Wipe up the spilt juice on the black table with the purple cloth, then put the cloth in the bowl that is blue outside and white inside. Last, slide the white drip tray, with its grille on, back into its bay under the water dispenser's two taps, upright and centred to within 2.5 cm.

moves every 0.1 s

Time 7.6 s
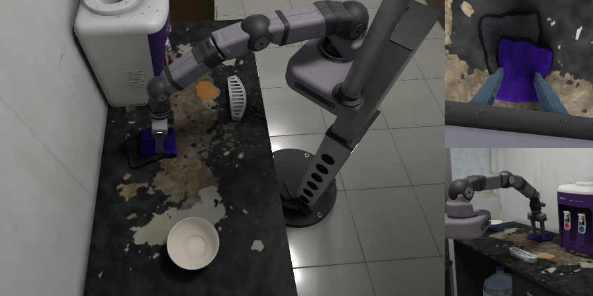C560 R443746400483599498487500599064e522646424

hold
hold
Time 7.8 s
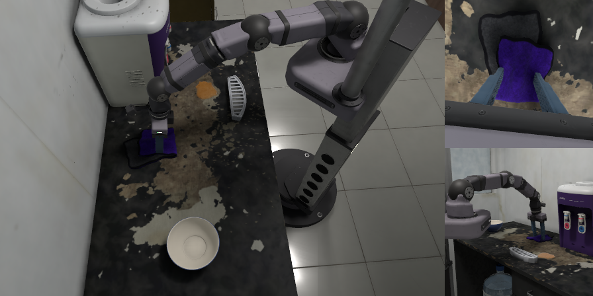C560 R443746400483599498487500599064e522646424

hold
hold
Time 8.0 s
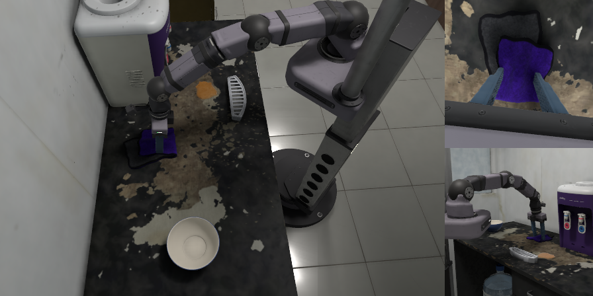C560 R443746400483599498487500599064e522646424

hold
hold
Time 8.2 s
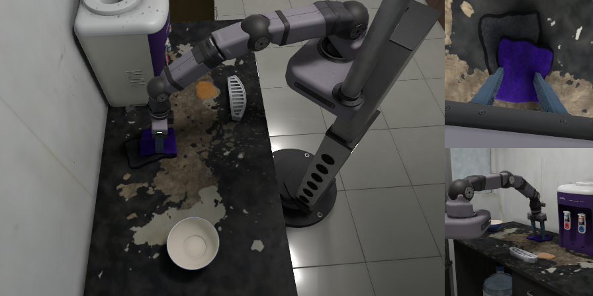C560 R443746400483599498487500599064e522646424

hold
hold
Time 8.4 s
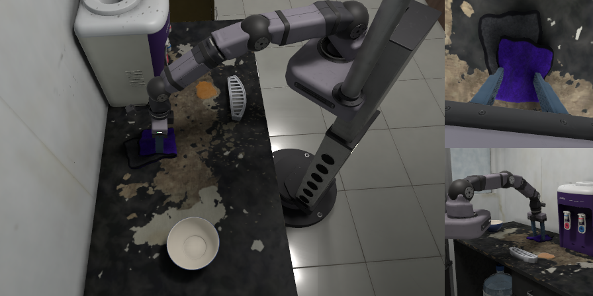C560 R443746400483599498487500599064e522646424

R501503500500500499490
R501503500500500499490
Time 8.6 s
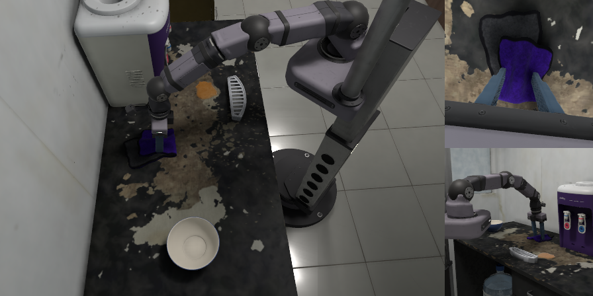C560 R443746400484599498487500599054e522647424

R501503500500500500490
hold
